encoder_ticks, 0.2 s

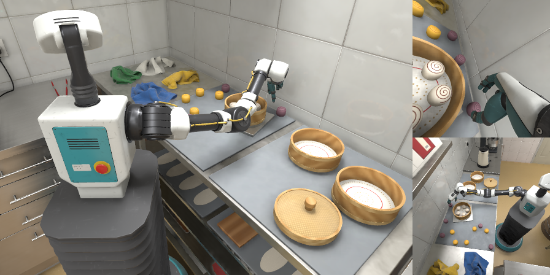R joints 52 53 58 44 -73 -27, 529 -679 135, 12 -18 -98, 99 -6 13, 54, tips 15 12 125, 24 81 126, 6 81 125, -10 40 66, -21 39 60. Torso joints 378. Base. Camera -708 -314 759, 82 -3 -58, -3 -100 1
2642,2649,2711,2550,1218,1745,54,15,12,125,24,81,126,6,81,125,-10,40,66,-21,39,60,378,0,0,2048

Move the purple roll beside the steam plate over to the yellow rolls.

2607,2666,2767,2565,1209,1779,54,15,12,125,24,82,126,6,82,125,-10,40,65,-22,39,59,378,16,-17,2075
